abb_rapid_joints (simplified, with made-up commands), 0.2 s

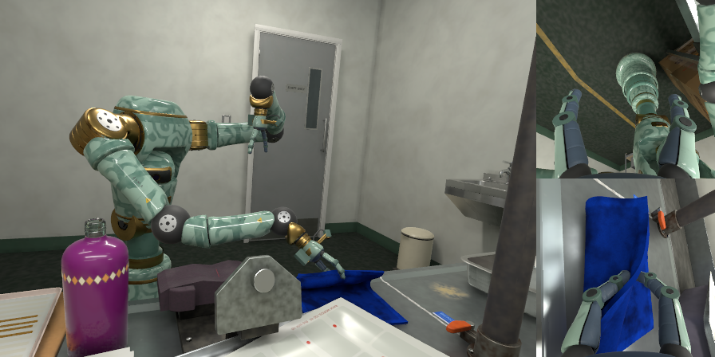R joints 47 -3 -36 63 -15 -55 77, 598 -9 49, 83 -3 -56, 46 -55 70, 0, tips 0 0 96, 0 11 96. L joints 101 49 -61 123 -67 115 -10, 305 142 294, 0 0 -100, 0 -100 0, 83, tips 0 50 96, 0 -49 97. Torso joints 335. Camera 718 -652 357, -42 89 -16, 90 44 6
T_ROB_R: MoveAbsJ [47.0,-3.1,-36.3,63.5,-15.0,-55.2,76.9], v10, fine, tool0;
T_ROB_R: g_MoveTo 0.2;
T_ROB_R: Set_thumb [0.0,-0.4,95.8];
T_ROB_R: Set_index [0.0,10.7,96.0];
T_ROB_L: MoveAbsJ [101.1,48.7,-61.0,122.8,-67.3,115.2,-9.8], v10, fine, tool0;
T_ROB_L: g_MoveTo 83.2;
T_ROB_L: Set_thumb [0.0,49.7,96.4];
T_ROB_L: Set_index [0.0,-49.3,96.7];
Set_torso [335.0];

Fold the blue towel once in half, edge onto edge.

T_ROB_R: MoveAbsJ [51.1,-1.7,-31.0,57.7,-1.2,-53.3,70.7], v150, fine, tool0;
T_ROB_R: Set_thumb [0.0,17.8,82.6];
T_ROB_R: Set_index [0.0,-17.1,78.2];
